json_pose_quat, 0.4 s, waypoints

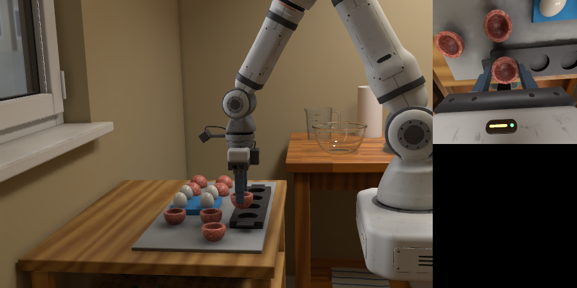R 442 -49 85, 1 0 -100, 2 -100 0, 53. Base. Camera 266 1190 440, 18 -97 -18, -98 -18 -4
{"arm": {"position": [0.442, -0.049, 0.085], "rotation": [0.000, -1.000, -0.009, -0.005], "gripper": 0.053}, "base": [0.000, 0.000, 0.000]}

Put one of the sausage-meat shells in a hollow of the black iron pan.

{"arm": {"position": [0.430, -0.058, 0.077], "rotation": [-0.001, -1.000, -0.009, -0.004], "gripper": 0.051}}
